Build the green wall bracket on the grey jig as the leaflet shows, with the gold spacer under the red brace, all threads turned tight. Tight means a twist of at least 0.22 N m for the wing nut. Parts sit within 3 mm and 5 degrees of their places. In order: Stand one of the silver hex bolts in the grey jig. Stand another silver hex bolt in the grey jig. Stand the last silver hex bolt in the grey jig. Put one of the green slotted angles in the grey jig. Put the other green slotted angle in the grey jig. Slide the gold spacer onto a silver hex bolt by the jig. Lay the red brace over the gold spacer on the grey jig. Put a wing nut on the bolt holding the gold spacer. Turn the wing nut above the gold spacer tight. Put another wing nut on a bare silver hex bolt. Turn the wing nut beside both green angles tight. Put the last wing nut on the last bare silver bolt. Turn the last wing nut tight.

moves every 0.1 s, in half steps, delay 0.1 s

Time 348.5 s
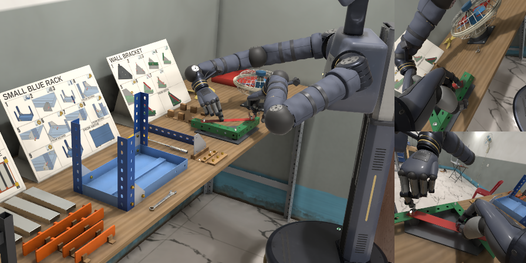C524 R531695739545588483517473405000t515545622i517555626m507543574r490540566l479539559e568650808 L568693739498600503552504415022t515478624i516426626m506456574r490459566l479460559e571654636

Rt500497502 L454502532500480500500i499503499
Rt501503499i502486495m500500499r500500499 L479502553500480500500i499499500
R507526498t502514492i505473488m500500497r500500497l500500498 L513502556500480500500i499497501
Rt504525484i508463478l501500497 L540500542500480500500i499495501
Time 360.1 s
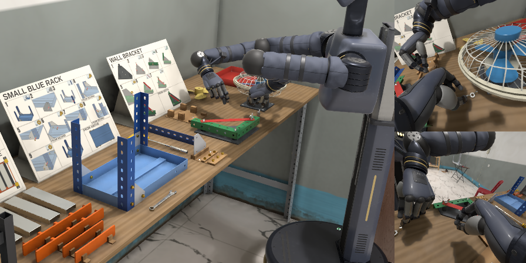C524 R537689771545588484517474405000t509544624i522548622m506543569r490542561l479540555e578647834 L573697785509593535594503466006t515468625i515438625m506456574r490460566l479461559e555627693

Rt502500500 L498506499e500508497
hold
hold
R500500500i500499500m500501500 L502510504e500518500
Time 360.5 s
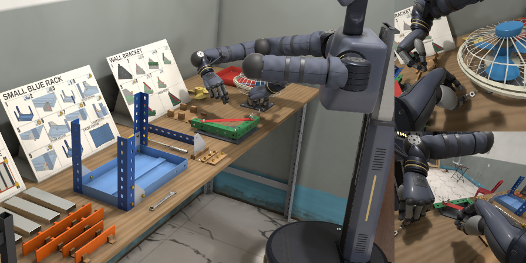C524 R537689771546588484517474405000t510544624i521548622m506543569r490542561l479540555e578646833 L573698784509593535594503466007t515469625i515438625m506456574r490460566l479461559e555628693

L502520507e502532501
L504526508500502500500e503546497
L504526508e505556494
L504524508e505552494
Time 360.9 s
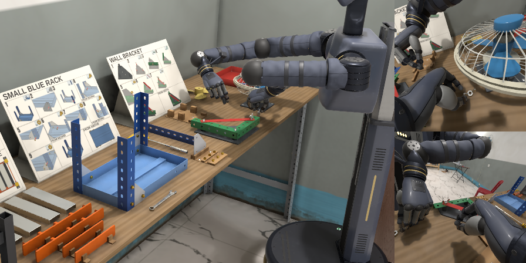C524 R537689771546588484517474405000t509544624i521547622m506544569r490542561l479540555e578646833 L574703786509593535594503465007t515469625i515438625m506456574r490460566l479461559e555637693

Rt502501500 L500514506e505536497
L500508503e503516500
hold
hold
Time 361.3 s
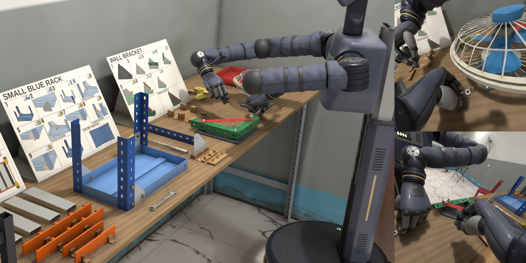C524 R537689771546588484517474405000t510544624i521547622m506544569r490542561l479540555e578647833 L574705787509593535594504465007t515469625i515438625m506456574r490460566l479461559e556642692

hold
Lt500494500i500503501
hold
Li501504500
Lt500495500i501507500
Lt500495500i501506500
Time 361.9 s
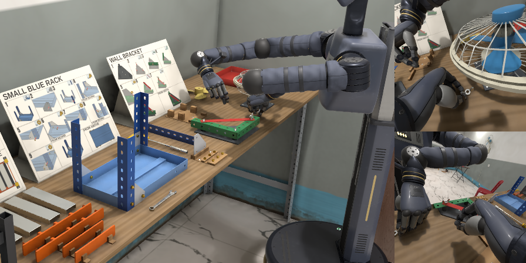C524 R537689771546588484517474405000t510544624i521547622m506544569r490542561l479540555e578646833 L574705787509593535594504465000t515463625i516441626m506456574r490460566l479461559e556642692

Lt500495500i501506500
L501494498t500497499i501504499
L501488498t500493497i501509497m500500498r500500499l500500499
L500484500t501488495i502513494m500500497r500500497l500500497
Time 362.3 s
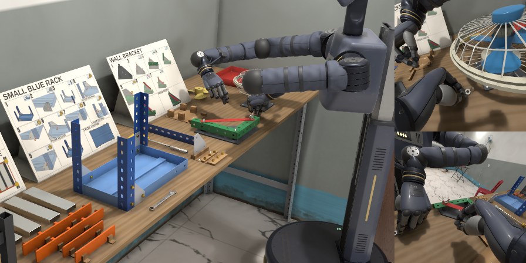C524 R537689771546588484517474405000t510544624i521547622m506544569r490542561l479540555e578647833 L574704787509593535594504465000t515461625i517445626m506456574r490460566l479461559e556641692

L500484500t501487495i502513495m500500497l501500497
L500488500t502486495i502513495m500500497r500500497
L500494500m500500497r500500497l501499498
Li502514495m500500497l501500498
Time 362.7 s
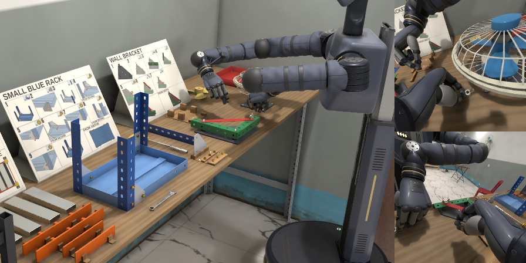C524 R537689771546588484517474405000t510544624i521547622m506544569r490542561l479540555e578647833 L574702787509593535594504465000t515460624i516446626m506456570r490460563l479461556e555640692

Lm500500497r500500497l500500498
Lm500500497r500500497l500500498
R498500493 L495498493
R495500478500500503500 L485494484500496500500m500500497r500499497l500499498
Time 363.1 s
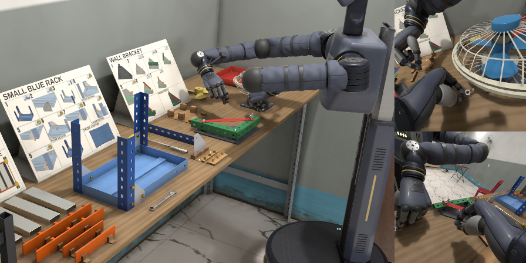C524 R536689771546588484517474405000t510544624i521547622m506544569r490542561l479540555e577647833 L573702787509593535594504465000t515460624i516447626m506456566r490460559l479460553e555640691

R491500458499502504500 L471488470501492498500
R487498441499502507500 L460482458501488498500e492482451
R483500428499502510500 L449478443503484500500m500499498r499499499l500499499e494476442
R480498412498504514500 L440472431502478501500e496478431
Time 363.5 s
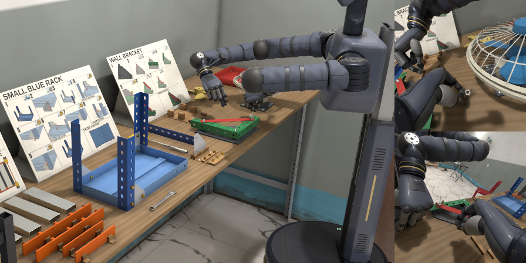C524 R534689762542589483517474405000t510544624i521547622m506544569r490542561l479540555e575647830 L567699780507593536596503472000t515460624i516447626m507456564r490459557l479459552e554638685

R478500402497504516500e478498452 L437470417502474501500e502478420
R476500401496504517500e477496449 L437468410503470500500r500498499e507476414
R478502408497504516500e480498449 L443466404503466500500e510476414
R482502419497504513500e483500452 L449466399503464500500e514478415
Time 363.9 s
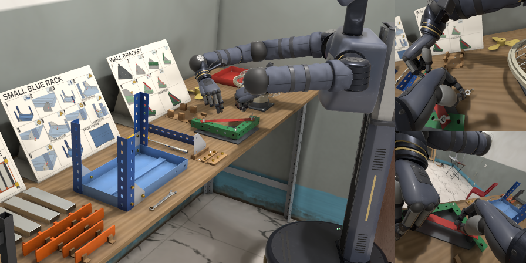C524 R528689739530593480517474405000t510544624i521547622m506544569r490542561l479540555e570646816 L552691759498592539600504495000t515460624i516447626m506455563r490457556l478459551e555632664

R485506435498504509500 L462466397503466500500e521478410
R489512451498502506500 L473466393503466500500e528482411
R493518471499502504500 L487468392502468501500e533484415
R498520487 L500472395502470501500e536482420
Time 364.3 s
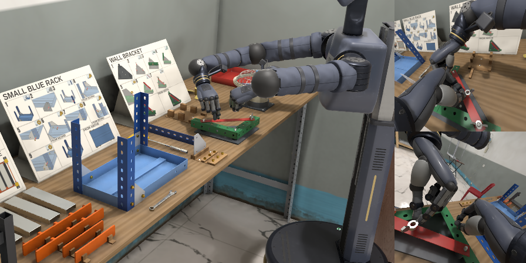C524 R526691728525594479517474405000t510544624i521547622m506544569r490542561l479540555e568647808 L545684736488591539598504520000t515460624i516447626m506455563r490457556l478459551e561628645

R501518498 L506482403502474501500e541490424
L507490414500480500500e543496431
L506506431500484500500e537504445
L505522451500488500500
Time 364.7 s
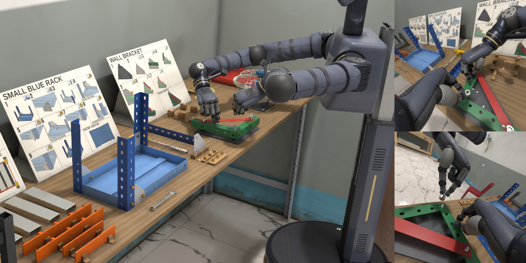C524 R526694728525594479517474405000t510544624i521547622m506544569r490542561l479540555e568648808 L546682718482591538593504536000t515460624i516447626m506455563r490457556l478459551e570627630

L503528471
L502526488
L500518497500498500500
L499508502
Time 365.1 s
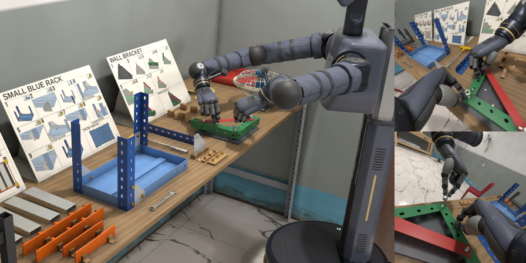C524 R526694728525594479517474405000t510544624i521547622m506544569r490542561l479540555e568648808 L546687714480591538592504539000t515460624i516447626m506455563r490457556l478459551e572630627

hold
hold
hold
L500506500
R500502497 L500512500
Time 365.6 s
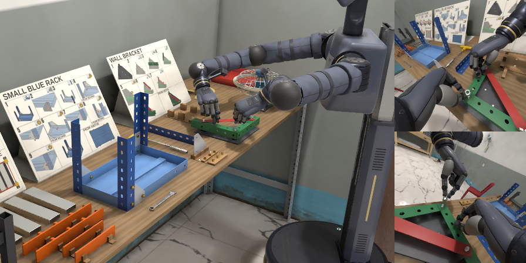C524 R526694728525594479517474405000t510544624i521547622m506544569r490542561l479540555e568648808 L546688714480591538592504539000t515460624i516447626m506455563r490457556l478459551e572631627

R500504497 L500516500
R500504500 L500518500
R499504502 L500516500
R499504502 L500510500
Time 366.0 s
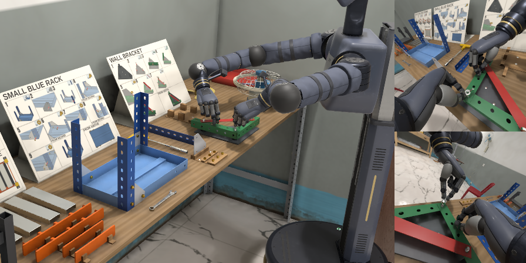C524 R525695727525594479517474405000t510544624i521547622m506544569r490542561l479540555e568649807 L546691714480591538592504539000t515460624i516447626m506455563r490457556l478459551e572633628

R500504500 L500506500t503487495
R502504501 L500506500
R503504500 L500506500
R500506500t503506499i501494498 L500506500
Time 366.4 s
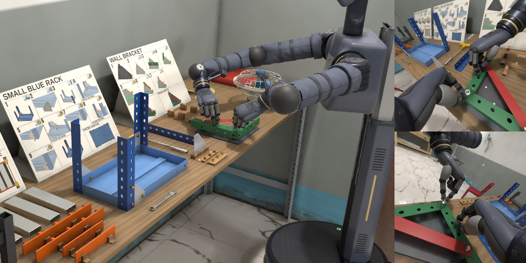C524 R526695727525594479517474405000t509545624i521547622m506544569r490542561l479540555e568649807 L546693714480591538592504539000t515460624i516447626m506455563r490457556l478459551e572634628

Rt504519492i503482491m500500499 L500504500
Rt506530483i505472483m500500498r500500498l500500498 Le499496502
R501502498t505525486i505477486m500500497r500501497
Rt505514494i506489494m500500497
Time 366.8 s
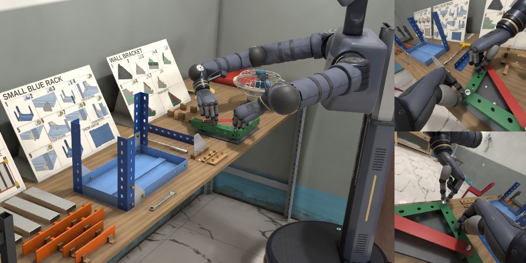C524 R525696727525594479517474405000t508554620i520535617m506545567r490542559l478540554e568649807 L546693714480590538592504539000t515460624i516447626m506455563r490457556l478459551e571634628

Rt504503500i502499499m500500497r500501497l500501498
Rt503495504i503508503m500500497l500501498
Rt503493504i503511504r500501498l500501498 Lt502492497i502508497
Rt503494503m501498499r499500500l501500500 Lt500499500i500501500
